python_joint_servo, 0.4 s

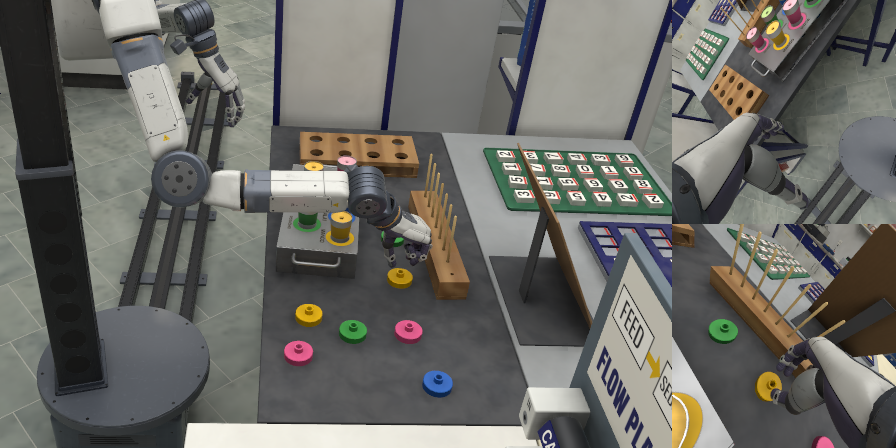R joints 9 34 8 76 49 -56 -23, 547 -474 56, 2 5 -100, 100 9 3, 27, tips 15 26 125, 24 68 125, 6 68 126, -10 40 66, -21 39 60. L joints 14 36 -61 139 18 -94 37, 266 83 130, -23 18 -96, -78 55 29, 96, tips 15 12 123, 21 -106 124, 4 -106 125, -13 -107 122, -28 -104 102. Torso joints 850. Base. Camera 1 -1544 953, 29 77 -57, 95 -30 7
right.servo_j([0.153, 0.600, 0.132, 1.327, 0.852, -0.976, -0.406])
right.gripper.move(0.027)
right.move_thumb(0.015, 0.026, 0.125)
right.move_index(0.024, 0.068, 0.125)
right.move_middle(0.006, 0.068, 0.126)
right.move_ring(-0.010, 0.040, 0.066)
right.move_little(-0.021, 0.039, 0.060)
left.servo_j([0.245, 0.630, -1.065, 2.420, 0.316, -1.646, 0.643])
left.gripper.move(0.096)
left.move_thumb(0.015, 0.012, 0.123)
left.move_index(0.021, -0.106, 0.124)
left.move_middle(0.004, -0.106, 0.125)
left.move_ring(-0.013, -0.107, 0.122)
left.move_little(-0.028, -0.104, 0.102)
torso.move(0.850)
base.move(0.000, 0.000, 0.000)

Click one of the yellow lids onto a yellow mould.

right.servo_j([0.167, 0.574, 0.116, 1.245, 0.863, -0.911, -0.465])
right.move_index(0.023, 0.067, 0.126)
right.move_middle(0.007, 0.068, 0.126)
